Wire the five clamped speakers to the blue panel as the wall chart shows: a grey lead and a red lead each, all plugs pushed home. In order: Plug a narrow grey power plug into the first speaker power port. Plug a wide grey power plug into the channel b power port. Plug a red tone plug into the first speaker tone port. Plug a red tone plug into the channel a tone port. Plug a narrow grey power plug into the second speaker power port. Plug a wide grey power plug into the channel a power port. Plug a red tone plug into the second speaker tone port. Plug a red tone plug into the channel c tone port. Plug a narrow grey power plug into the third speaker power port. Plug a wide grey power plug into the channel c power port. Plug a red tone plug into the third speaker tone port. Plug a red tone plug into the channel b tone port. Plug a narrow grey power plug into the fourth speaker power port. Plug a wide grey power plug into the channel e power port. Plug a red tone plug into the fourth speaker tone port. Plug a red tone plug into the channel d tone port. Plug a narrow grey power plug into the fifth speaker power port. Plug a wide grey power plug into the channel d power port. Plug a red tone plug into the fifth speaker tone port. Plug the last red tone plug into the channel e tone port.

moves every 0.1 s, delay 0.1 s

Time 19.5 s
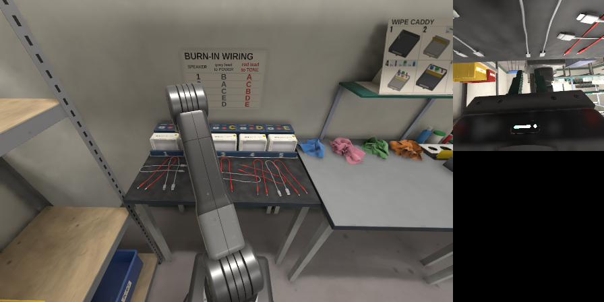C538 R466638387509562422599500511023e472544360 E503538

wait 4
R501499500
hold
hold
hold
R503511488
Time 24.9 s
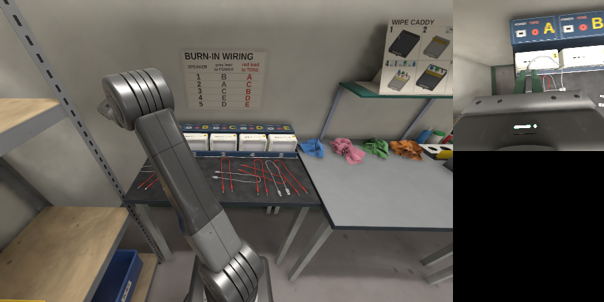C538 R406606438502583555600500497011e457530332 E503538

R497529521506500500500
R500523511
R502513504501500500500
R502504501
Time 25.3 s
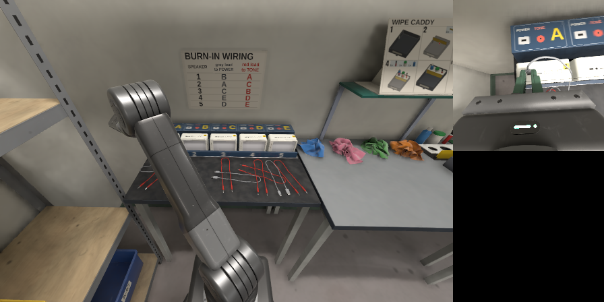C538 R405617446502579561600500497011e452538339 E503538

hold
R501500499
hold
hold
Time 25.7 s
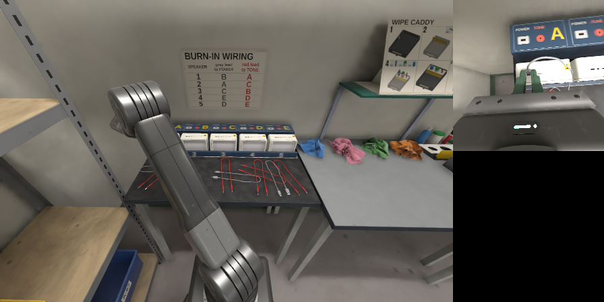C538 R405618446502579561600500497011e452538340 E503538

hold
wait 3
R500504498501500500500
R500509497
R500508497
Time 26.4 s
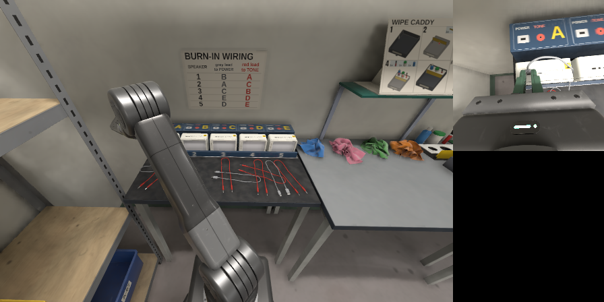C538 R404620446502579562600500497011e451538340 E503538

R501505498
R501505499
R501506499
R501507499
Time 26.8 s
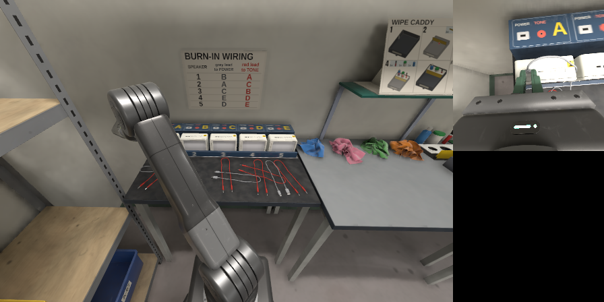C538 R404622446502578562600500497011e451539341 E503538

R501509499
hold
R501507499
hold
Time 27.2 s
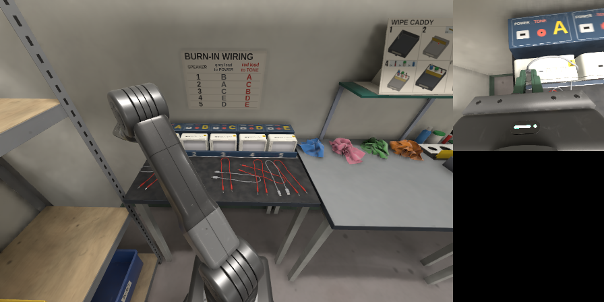C538 R404623446502578563600500497011e450540341 E503538

hold
hold
hold
hold
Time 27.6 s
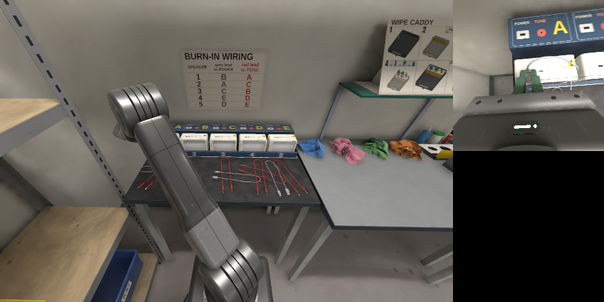C538 R404623446502578563600500497011e450540341 E503538

R501505499
hold
hold
hold
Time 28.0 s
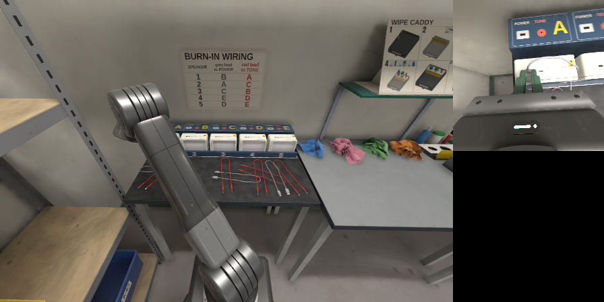C538 R404623446502578563600500497011e450540341 E503538

hold
hold
hold
hold
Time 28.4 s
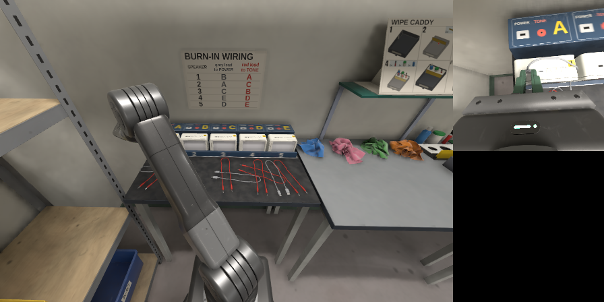C538 R404623446502578563600500497011e450540341 E503538

hold
hold
hold
hold
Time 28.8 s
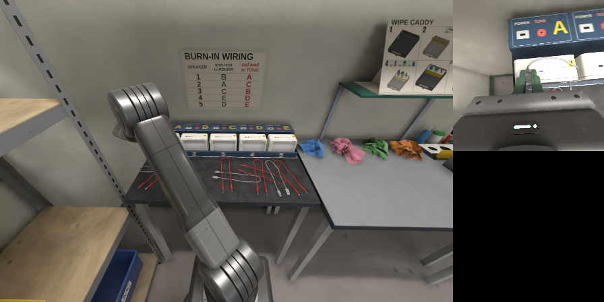C538 R404623446502578563600500497011e450540341 E503538

hold
hold
hold
hold
